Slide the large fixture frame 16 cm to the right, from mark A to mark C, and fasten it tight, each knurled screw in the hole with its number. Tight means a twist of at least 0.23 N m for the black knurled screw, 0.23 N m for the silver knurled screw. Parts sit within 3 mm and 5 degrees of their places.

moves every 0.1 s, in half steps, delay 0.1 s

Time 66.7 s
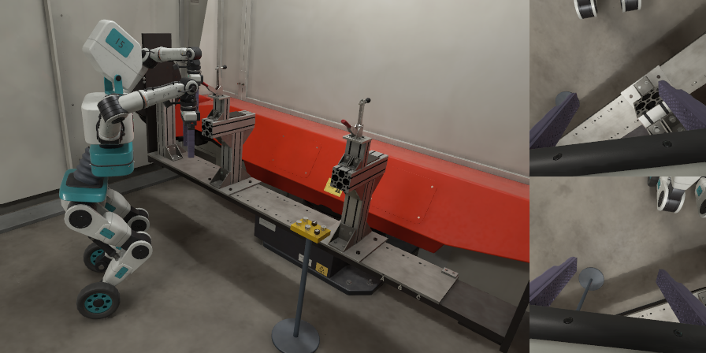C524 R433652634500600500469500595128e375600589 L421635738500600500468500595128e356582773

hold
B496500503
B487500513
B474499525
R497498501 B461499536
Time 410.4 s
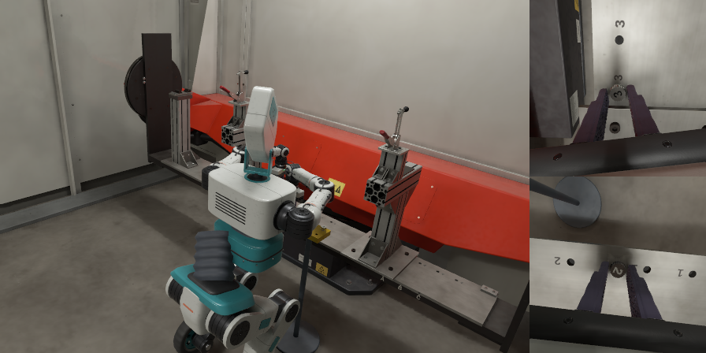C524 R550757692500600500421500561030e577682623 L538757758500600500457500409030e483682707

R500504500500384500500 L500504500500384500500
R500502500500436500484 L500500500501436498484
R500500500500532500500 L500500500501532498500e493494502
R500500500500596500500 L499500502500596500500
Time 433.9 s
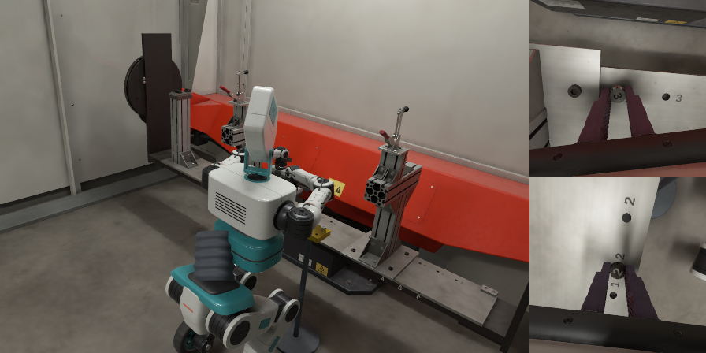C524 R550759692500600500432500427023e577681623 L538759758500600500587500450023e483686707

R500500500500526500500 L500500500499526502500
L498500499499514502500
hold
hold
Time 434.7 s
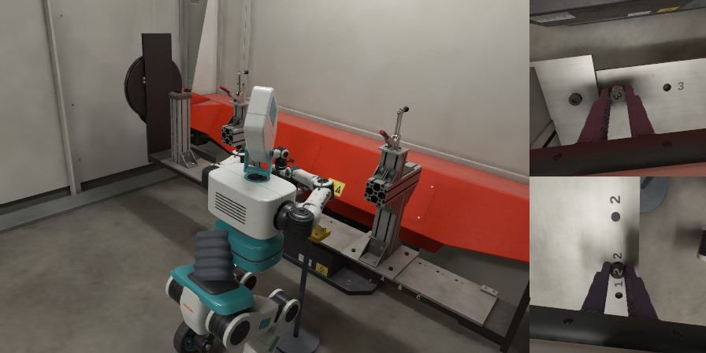C524 R550759692500600500421500439023e577681623 L538759758500600500576500436027e483686707

hold
hold
R500498500 L502498501
R500492500 L502492501e504488499
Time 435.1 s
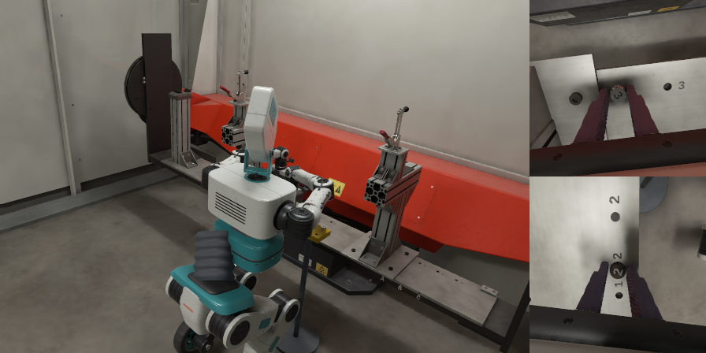C524 R550759692500600500420500440030e577681623 L538759758500600500576500435030e483686707

R500482500 L500482500
R500468500 L500468500
R502460501501498498510 L501458498500500500510
R512464508507490485500 L509448486501492503500
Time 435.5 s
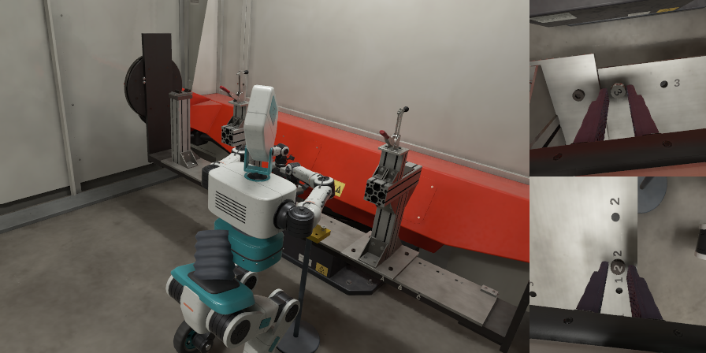C524 R550754693500600500420500440030e577678623 L538754758500600500576500435030e483683707

R525476514513478471500 L517442474503484503500
R535484509518468462500 L526432456505482504500
R541484502517462457500e519468487 L532420439507480504500
R546478493514458456500e522466484 L535414429509480505500
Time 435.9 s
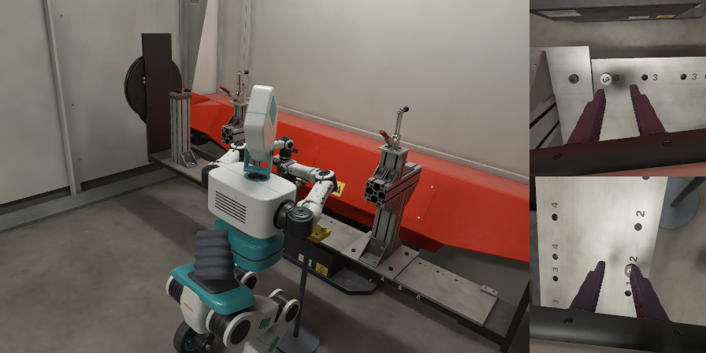C524 R556749694522597513436525427040e578671622 L543740750498600504583504445040e481677708

R548472486512456455500e523452480 L534416425509480505500e514450490
R553460470508454452500 L533416420510478503500
R555448456506454454500 L527416418510478503500
R553436437504462461500 L520418414510476501500
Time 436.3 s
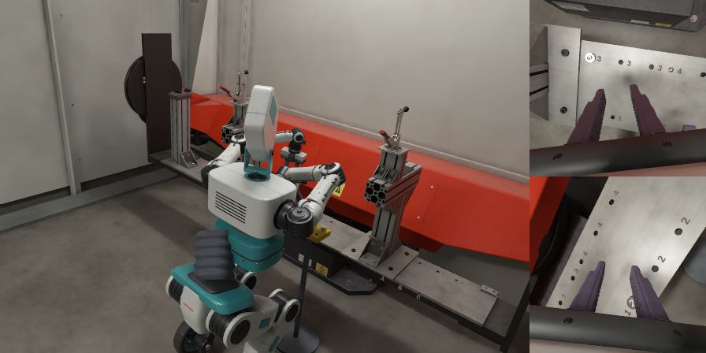C524 R567741690546582534478548415040e583660617 L550721733494599512591510460040e482666706

R548430419503472471500 L515422410509474497500e509450484
R535430406500488494500 L504428407510470495500e498436480
R521434400495506515500 L488436402509464492500e486426479
R503446403491524535500 L466452399505458489500e464440487
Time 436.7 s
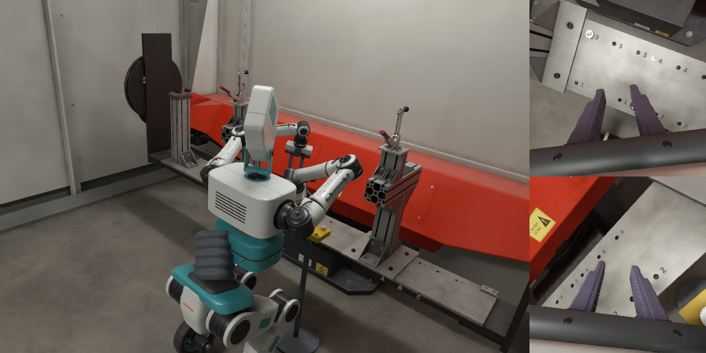C524 R577726671550575544499552414040e594645601 L552704713493598519598511481040e484655703

R488460410486534546500 L445472401500454485500e444446491
R477476426478530545500 L427496410494452486500e427464500
R471486439472522542500 L412514420490450486500e417488510
R465494451471516541500 L404532432486450490500e411510516
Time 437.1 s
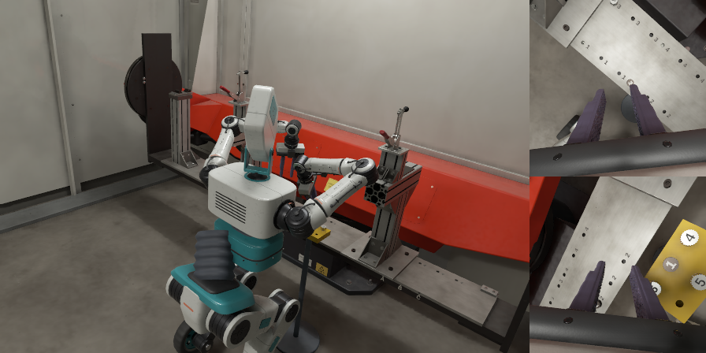C524 R574718653531591526468536412040e605641585 L539699692497598519599500516040e472643701

R461498458471512539500 L401540440484452491500e407522515
R461508465472510535500 L405544448481454492500e406530513
R467512473476508530500 L414544454481456494500e414536509
R479510485486504519500 L433538467482460498500e432532504
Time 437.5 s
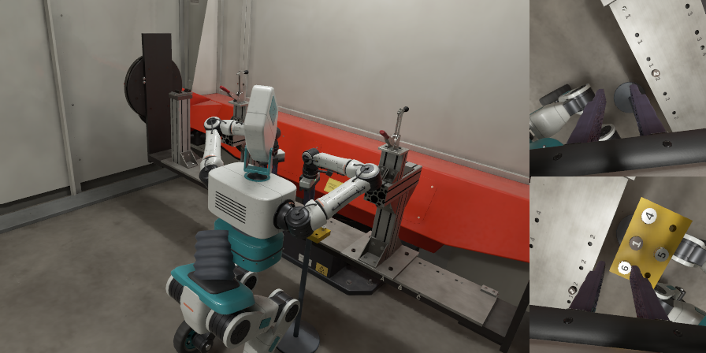C524 R566718644506600504454506411040e609645582 L518708679500600508586496550040e451646703

L455526478487466500500
R500500500499500502500 L476514488491480501500
hold
hold
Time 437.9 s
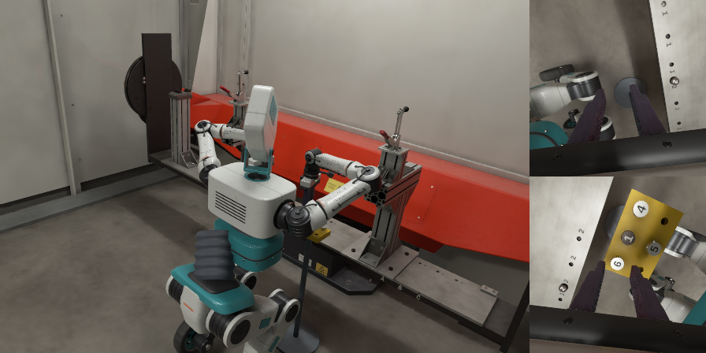C524 R565719643500600500453500412040e610648583 L509713675500600500574500567040e440651704

L501500498500500500500
hold
hold
hold
Re489476495
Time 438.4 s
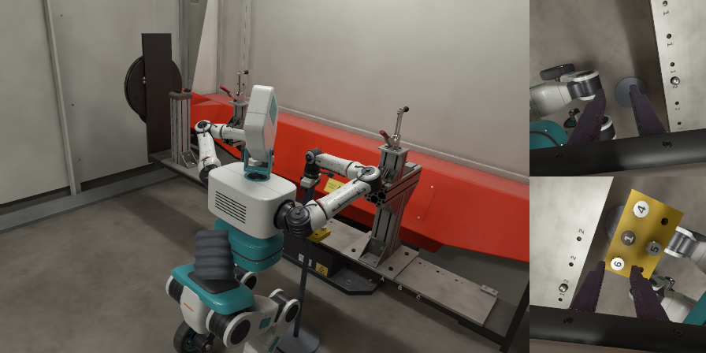C524 R565719643500600500453500412040e610648583 L509713675500600500574500567040e440652704

Re478452491
Re474448490
R498500499e471450491
Re471454491
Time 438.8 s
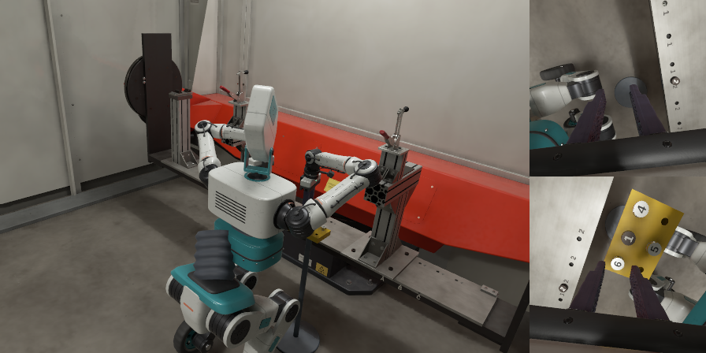C524 R565719643500600500453500412040e606640581 L509713675500600500574500567040e440652704

hold
hold
hold
hold
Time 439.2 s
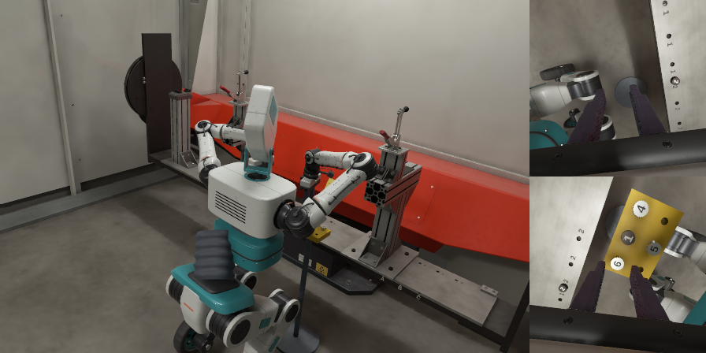C524 R565719643500600500453500412040e602634580 L509713675500600500574500567040e440651704

R502518501
R502534501
R502536501
R500530500
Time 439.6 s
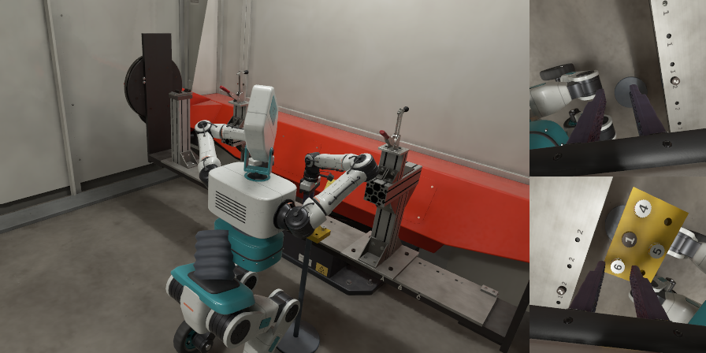C524 R565724643500600500453500412040e603636581 L509713675500600500574500567040e440652704

R500522500
R500516500
R500512500
R500508500500500500474
